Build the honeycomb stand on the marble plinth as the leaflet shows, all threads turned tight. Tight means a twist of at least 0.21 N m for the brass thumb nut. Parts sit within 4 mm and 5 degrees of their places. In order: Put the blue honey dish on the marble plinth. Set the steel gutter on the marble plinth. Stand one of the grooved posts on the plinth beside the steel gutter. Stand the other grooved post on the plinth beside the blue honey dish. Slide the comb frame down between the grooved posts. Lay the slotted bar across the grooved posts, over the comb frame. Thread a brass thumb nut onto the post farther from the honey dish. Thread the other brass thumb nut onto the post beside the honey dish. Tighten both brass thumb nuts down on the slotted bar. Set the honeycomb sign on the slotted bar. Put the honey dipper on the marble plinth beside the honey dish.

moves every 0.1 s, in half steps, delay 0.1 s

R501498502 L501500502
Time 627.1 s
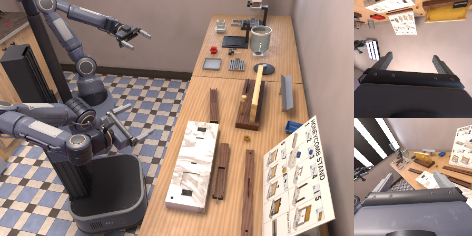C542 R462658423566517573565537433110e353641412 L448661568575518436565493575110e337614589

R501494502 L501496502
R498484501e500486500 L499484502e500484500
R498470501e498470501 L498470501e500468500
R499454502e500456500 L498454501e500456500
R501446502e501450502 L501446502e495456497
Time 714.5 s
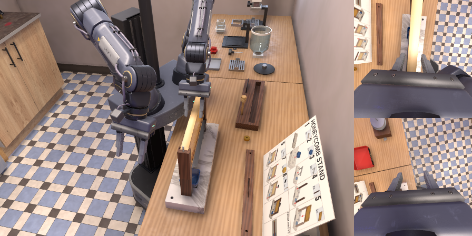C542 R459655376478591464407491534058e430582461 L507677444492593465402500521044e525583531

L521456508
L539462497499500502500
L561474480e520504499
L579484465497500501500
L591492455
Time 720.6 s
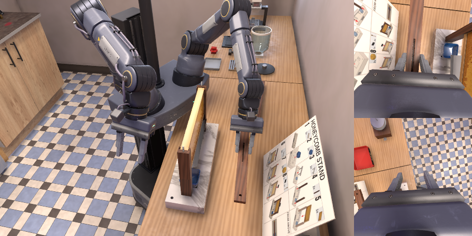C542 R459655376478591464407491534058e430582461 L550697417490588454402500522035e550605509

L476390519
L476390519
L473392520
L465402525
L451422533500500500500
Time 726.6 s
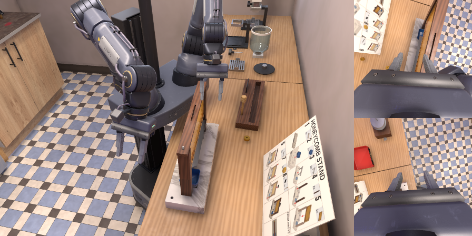C542 R459655376478591464407491534058e430582461 L526665452494590458400496505054e531579548

L613500523511468504500
L615500523511468504500
L613500523509468505500
L613500523509468505494
L615500523511468506500e515510476
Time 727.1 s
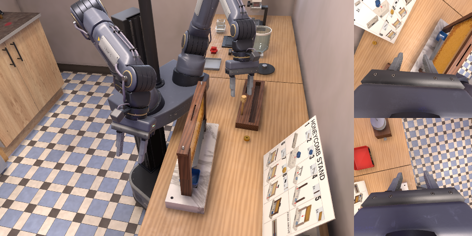C542 R459655377478591464407491534058e430582461 L558665458501594466404491474054e538581548

L613502523511468504500e518512468
L606512520511468504500
L597526519511470504500
L587548517511470506500
L575566517509468505500
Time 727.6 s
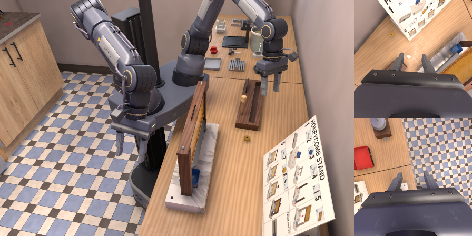C542 R459655377478591464407491534058e430582461 L583669462503597476414491450048e542584541

L568580517509468503500
L565586515509468503500
L563590515511468506500
L565594515511468506500
L561594514509470505500
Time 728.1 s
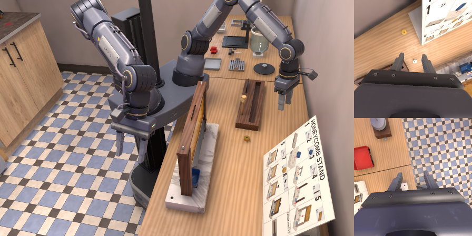C542 R459655377478591464407491534058e430582461 L600691466504599486433492427048e552593528

L560592516509468503500
L560590516509468503500
L561592514511470506500
L550586508509472505500
L539580499508476503500
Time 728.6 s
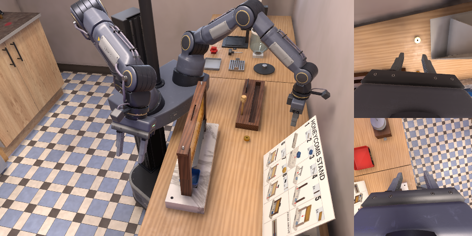C542 R459655377478591464407491534058e429582461 L617717469501600497457498410048e566615513

L517568487506482502500
L498554476502490501500
L486540469500496500500
L481530472
L486518480
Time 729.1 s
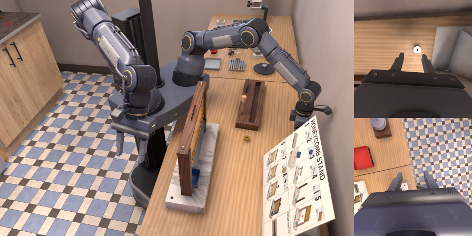C542 R459655377478591464407491534058e429582461 L618730464499600500466500406048e568627506

L490510488
hold
hold
L499498502
hold
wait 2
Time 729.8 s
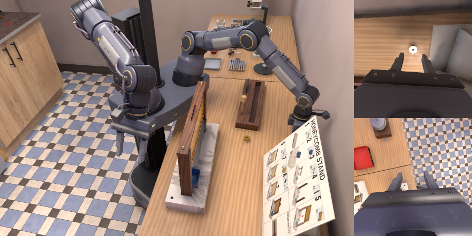C542 R459655377478591464407491534058e429582461 L616732461500600500466500406048e568629504

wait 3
L498510499
L498524499500498500500
L499542502
L499550502
L499550502
L499542502
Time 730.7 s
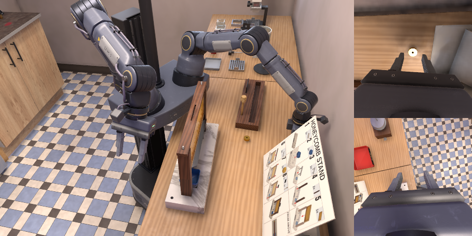C542 R459655377478591464407491534058e429582461 L616740461500600500466500406048e569634503

L499530502
L499518502
L499508502
L499504502
hold
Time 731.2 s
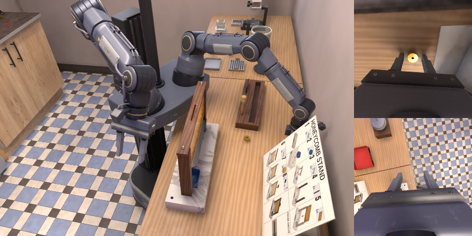C542 R459655377478591464407491534058e429582461 L616747461500600500466500406048e570639502

L499498502500500500470
hold
hold
hold
hold
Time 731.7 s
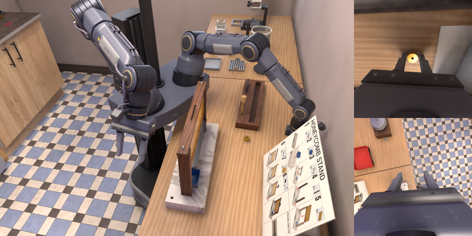C542 R459655377478591464407491534058e429582461 L616747461500600500466500406028e570640502

hold
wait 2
R513498511500500500490 L499490502
R526498522 L499480502
R547498539 L500464504
R563498549 L503454510
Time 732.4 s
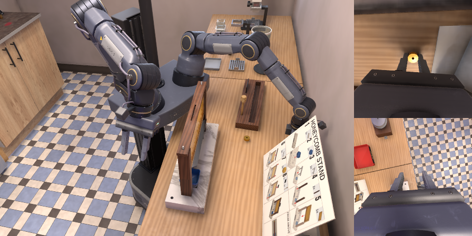C542 R463655379478591464407491534048e430582461 L616745461500600500466500406027e570638502

R577498558 L512446519
R585500563 L519446530
R588500567503498499500 L520446544500496500500e498458523
R588500569 L516444555500490500500
R588498569505498498500 L506438564500482500500
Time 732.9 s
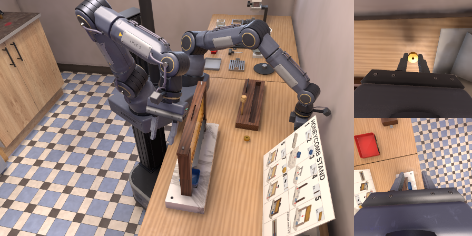C542 R484655394478591464406491534048e434582460 L620732468500600500468500405027e569628506

R590500569506498496500 L496430575500474500500
R588500567506496496500 L484426579502466501500
R586500566505496498500 L477424581502462501500
R586500566507496498500 L474424582500460500500
R585504563508496496500 L473422584500460500500
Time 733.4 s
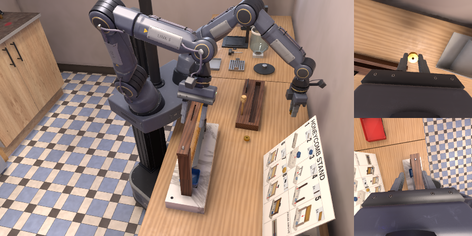C542 R507655411481593468405491531048e445582457 L617714487500600500495500400027e564609517

R575520557506496496500 L473420584502460501500
R561542548506496496500 L471420585502458501500
R543566535505496498500 L473422584502458501500
R533584527506496496500 L473422584500460500500
R527596520506496496500 L473420584500460500500
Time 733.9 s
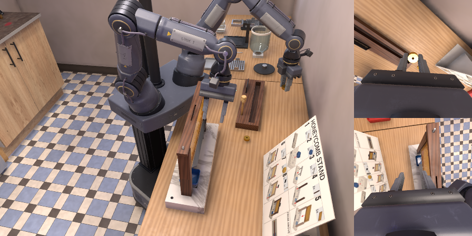C542 R523666423484595472404492527048e459584455 L611694508500600500531500405027e553592533

R521604518506498496500 L473420586502458501500
R519604518505498498500 L473422584502458501500
R518606515508496496500 L474422582502460501500
R520606516506496496500 L476430572500466500500
R518604515506496496500 L480442561502472501500
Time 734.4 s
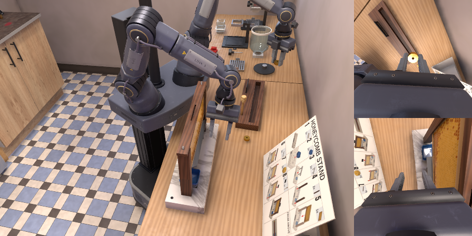C542 R529693428487597478403493524048e472590450 L604674530500600500562500422027e540581553

R515590516505496498500 L487462540502480501500
R513572511 L494476523502488501500
R508550507503498497500 L496486511
R505528504 L496492505500498500500
R501512503
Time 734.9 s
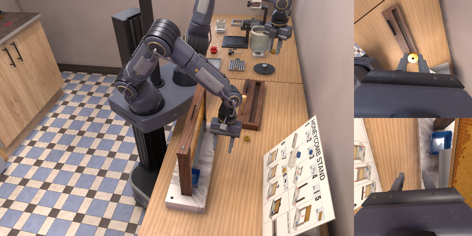C542 R533713431490598481403494522048e485599446 L602667537499600500572501431027e535580566

hold
R497500501
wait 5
R496498499 L496498499
hold
hold
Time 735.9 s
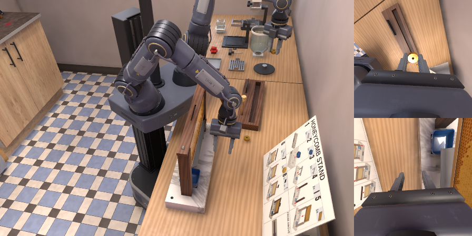C542 R533713431490598481403494522048e485599446 L602667537499600500572500431027e535580566

L496498500
hold
B500500501
B498499510
B495497527
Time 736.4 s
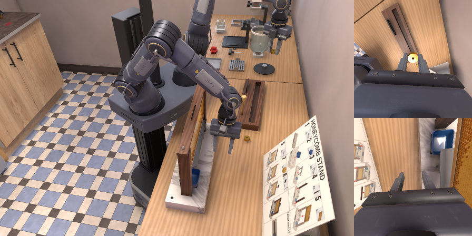C542 R533713431490598481403494521048e485599446 L602667537500600500572500431027e535580566

B491496546
B489495559
B488494564
B488494561
B490495549
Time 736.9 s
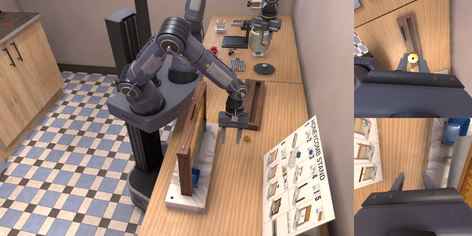C542 R544713444493598479400494505048e494599451 L595667560499600500582500443027e524580578

B493497535
B498498515
hold
hold
hold
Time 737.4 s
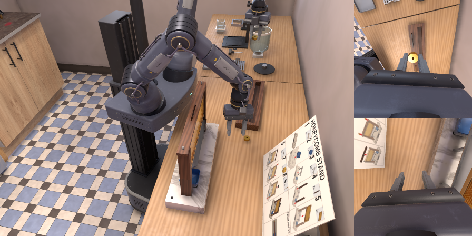C542 R550713453495598479400494495048e500599455 L588667573499600500588500452027e516580584

hold
hold
hold
R499500502
R506508512503498500500
R517518524506496499500
